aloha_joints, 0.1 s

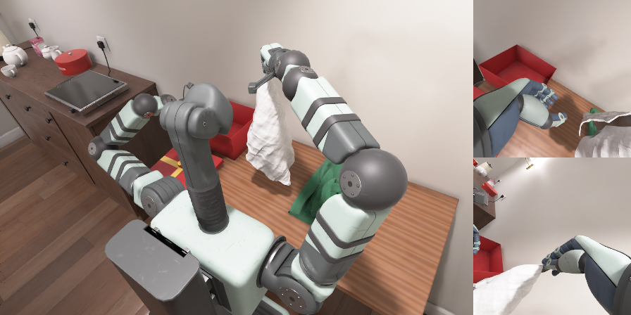R joints 170 18 60 95 19 -18 -22, 429 91 473, 42 39 -82, 53 63 57, 0, tips 11 39 105, 18 41 105, 4 43 107, -10 38 103. L joints 160 87 70 131 75 -13 37, 419 271 265, 39 -82 -42, -72 -56 42, 28, tips 13 -19 104, 18 -59 105, 3 -59 105, -10 -60 102. Torso joints 582. Base. Camera -204 -329 863, 54 50 -67, 59 -80 -11
[2.799, 1.521, 1.217, 2.294, 1.312, -0.229, 0.649, 0.34, 0.013, -0.019, 0.104, 0.018, -0.059, 0.105, 0.003, -0.059, 0.105, -0.010, -0.060, 0.102, 2.967, 0.306, 1.046, 1.656, 0.323, -0.318, -0.390, 0.00, 0.011, 0.039, 0.105, 0.018, 0.041, 0.105, 0.004, 0.043, 0.107, -0.010, 0.038, 0.103, 0.582, 0.000, 0.000, 0.000]

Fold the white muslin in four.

[2.803, 1.483, 1.219, 2.311, 1.336, -0.244, 0.734, 0.39, 0.013, -0.018, 0.104, 0.018, -0.061, 0.105, 0.003, -0.061, 0.105, -0.010, -0.061, 0.102, 2.967, 0.306, 1.046, 1.656, 0.323, -0.318, -0.390, 0.00, 0.018, 0.071, 0.086, 0.016, 0.022, 0.095, 0.004, 0.029, 0.100, -0.010, 0.039, 0.102, 0.582, 0.000, 0.000, 0.000]
